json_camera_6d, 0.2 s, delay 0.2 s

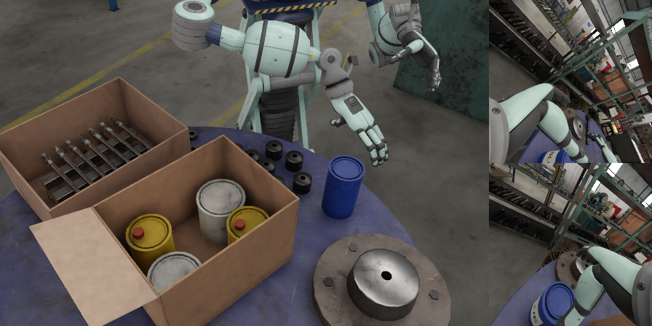R 274 -47 1090, 7 70 71, 57 56 -60, 96, tips 15 -37 107, 21 130 107, 4 130 108, -13 131 105. L 420 -224 1111, -55 70 -46, -82 -57 10, 96, tips 15 12 123, 21 -106 124, 4 -106 125, -13 -107 122. Camera 1747, 0 -69 -72
{"right": {"position": [0.274, -0.047, 1.090], "rotation": [0.819, -0.445, 0.361, 0.569, 0.559, -0.603], "gripper": 0.096, "thumb": [0.015, -0.037, 0.107], "index": [0.021, 0.130, 0.107], "middle": [0.004, 0.130, 0.108], "ring": [-0.013, 0.131, 0.105]}, "left": {"position": [0.420, -0.224, 1.111], "rotation": [0.188, -0.429, -0.884, -0.815, -0.570, 0.102], "gripper": 0.096, "thumb": [0.015, 0.012, 0.123], "index": [0.021, -0.106, 0.124], "middle": [0.004, -0.106, 0.125], "ring": [-0.013, -0.107, 0.122]}}

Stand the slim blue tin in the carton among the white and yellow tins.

{"right": {"position": [0.271, -0.047, 1.093], "rotation": [0.826, -0.420, 0.377, 0.564, 0.591, -0.577], "gripper": 0.096, "thumb": [0.015, -0.037, 0.106], "index": [0.021, 0.130, 0.107], "middle": [0.004, 0.130, 0.108], "ring": [-0.013, 0.131, 0.105]}, "left": {"position": [0.420, -0.224, 1.111], "rotation": [0.188, -0.430, -0.883, -0.815, -0.570, 0.103], "gripper": 0.096, "thumb": [0.015, 0.012, 0.123], "index": [0.021, -0.106, 0.124], "middle": [0.004, -0.106, 0.125], "ring": [-0.013, -0.107, 0.122]}}
